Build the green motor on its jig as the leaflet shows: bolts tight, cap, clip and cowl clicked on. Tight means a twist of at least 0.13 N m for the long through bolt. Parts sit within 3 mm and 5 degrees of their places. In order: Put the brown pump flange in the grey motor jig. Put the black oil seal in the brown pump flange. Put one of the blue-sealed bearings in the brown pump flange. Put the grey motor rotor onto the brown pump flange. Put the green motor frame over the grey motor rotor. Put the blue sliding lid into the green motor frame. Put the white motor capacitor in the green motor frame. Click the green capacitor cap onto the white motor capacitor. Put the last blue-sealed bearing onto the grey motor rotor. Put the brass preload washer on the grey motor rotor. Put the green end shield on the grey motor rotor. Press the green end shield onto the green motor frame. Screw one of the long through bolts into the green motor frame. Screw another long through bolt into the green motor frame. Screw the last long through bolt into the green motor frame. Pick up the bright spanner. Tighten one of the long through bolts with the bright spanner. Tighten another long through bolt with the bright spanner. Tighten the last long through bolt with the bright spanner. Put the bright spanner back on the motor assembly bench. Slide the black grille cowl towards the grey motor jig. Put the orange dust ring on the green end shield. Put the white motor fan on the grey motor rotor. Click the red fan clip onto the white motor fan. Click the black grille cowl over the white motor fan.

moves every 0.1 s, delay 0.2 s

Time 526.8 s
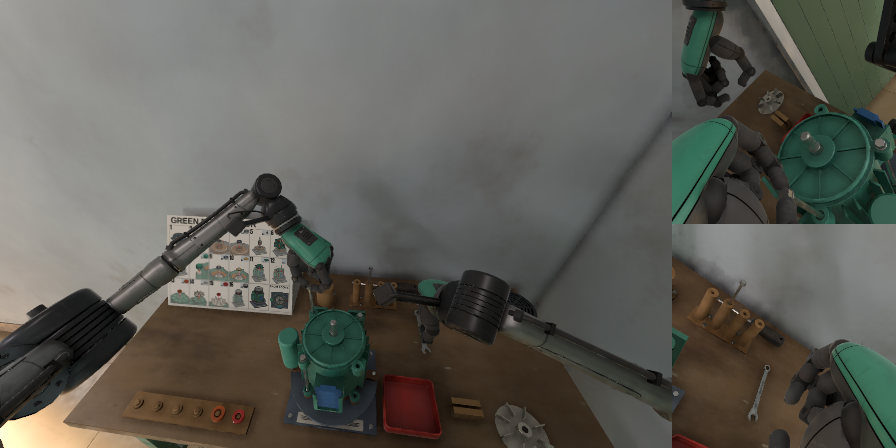C534 R539606322500600500518500598012t517528606i517566608m506543574r490540566l479539560e609572256 L484602337499599487410504543001t518466606i519444608m506455563r490457556l478459551e416572293

L500506500
hold
hold
hold
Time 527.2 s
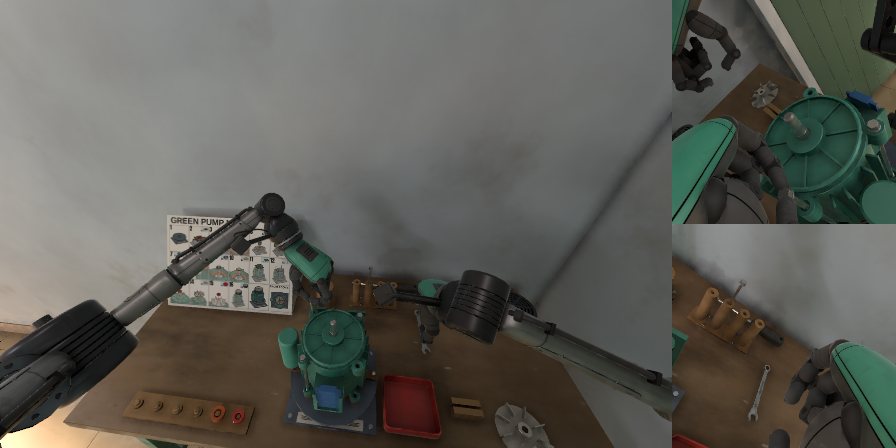C534 R539606322500600500518500598012t517528606i517566608m506543574r490540566l479539560e609572256 L484610337499599488410504543001t518466606i519444608m506455563r490457556l478459551e416575291

L501499500501500502500
L502499500501500504500
L503499499501500504500
L502500499501500504500
hold
